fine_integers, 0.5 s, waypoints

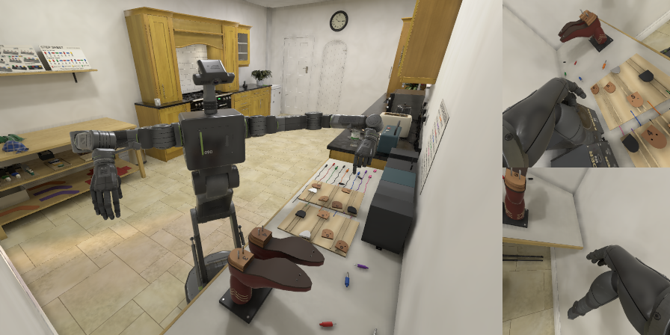R 297 -397 327, 0 0 -100, 100 1 0, 96, tips 15 -12 123, 21 106 124, 4 106 125, -13 107 122, -28 104 102. L 318 613 293, 0 -1 -100, -55 83 0, 50, tips 15 -3 124, 15 -91 125, 6 -44 74, -10 -40 66, -22 -39 59. Base. Camera 1060 -202 778, -84 32 -44, 35 94 0
29748,-39702,32675,22103,22287,61,9600,1495,-1204,12306,2111,10565,12424,395,10633,12532,-1254,10669,12163,-2814,10436,10222,31835,61273,29311,9016,-30061,70,4955,1472,-266,12422,1524,-9077,12530,618,-4363,7404,-969,-4034,6559,-2169,-3908,5940,0,0,0

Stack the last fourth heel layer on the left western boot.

29735,-39628,32697,22093,22282,54,9600,1492,-1200,12307,2112,10562,12425,393,10631,12533,-1256,10666,12164,-2815,10434,10224,31823,61341,29287,9020,-30055,64,4915,1456,-271,12419,1527,-9106,12529,620,-4367,7372,-969,-4033,6539,-2154,-3909,5944,979,-1496,971
